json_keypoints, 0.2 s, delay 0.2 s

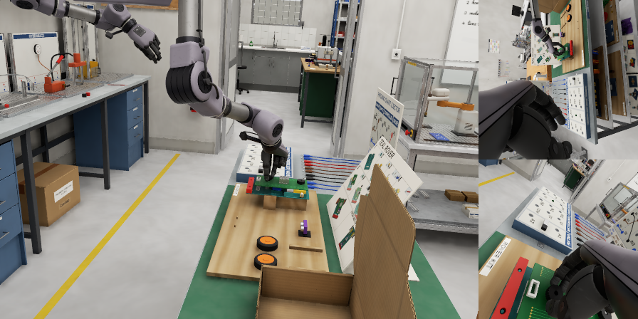R 324 -318 112, 0 1 -100, 97 26 0, 18, tips 14 29 124, 22 63 126, 5 62 125, -12 43 56, -28 40 51. L 399 310 431, 65 0 -76, 14 98 11, 24, tips 15 -27 124, 22 -66 125, 5 -67 125, -11 -40 66, -27 -38 59. Base. Camera -817 -988 597, 78 54 -31, 58 -81 6
{"right": {"points": [324.1, -319.0, 231.8, 305.3, -322.7, 111.9, 342.0, -312.8, 111.8], "thumb": [13.8, 29.4, 124.2], "index": [21.8, 62.8, 125.6], "middle": [5.0, 62.1, 125.1], "ring": [-11.8, 43.2, 55.6], "little": [-27.8, 40.3, 50.9]}, "left": {"points": [321.9, 310.4, 522.3, 402.3, 332.1, 433.1, 396.3, 288.4, 428.1], "thumb": [15.2, -27.1, 123.9], "index": [22.2, -66.5, 125.4], "middle": [5.0, -66.6, 125.2], "ring": [-11.3, -40.0, 65.5], "little": [-27.0, -37.5, 59.1]}, "base": [0.0, 0.0, 0.000]}

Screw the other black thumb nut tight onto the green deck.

{"right": {"points": [324.7, -316.8, 231.8, 313.2, -313.6, 111.8, 335.2, -321.0, 111.8], "thumb": [16.7, 46.6, 119.3], "index": [20.8, 54.2, 123.1], "middle": [5.0, 54.7, 122.1], "ring": [-11.7, 42.8, 55.5], "little": [-27.6, 40.4, 50.9]}, "left": {"points": [322.0, 310.3, 522.3, 402.5, 332.1, 433.1, 396.4, 288.0, 428.1], "thumb": [15.3, -27.2, 123.9], "index": [21.9, -66.7, 125.4], "middle": [5.0, -67.4, 125.2], "ring": [-11.5, -40.0, 65.6], "little": [-27.3, -37.5, 59.1]}, "base": [-0.1, -0.1, 0.000]}
